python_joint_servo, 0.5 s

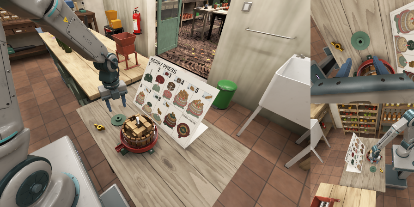R joints -39 19 -10 125 5 37 -51, 400 200 131, 0 -1 -100, 97 -22 0, 58. Torso joints 552. Base. Camera 222 -280 582, 49 56 -67, 76 -65 0
arm.servo_j([-0.686, 0.324, -0.173, 2.178, 0.081, 0.652, -0.889])
arm.gripper.move(0.058)
torso.move(0.552)
base.move(0.000, 0.000, 0.000)

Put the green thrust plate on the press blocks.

arm.servo_j([-0.715, 0.491, -0.140, 2.148, 0.130, 0.517, -0.786])
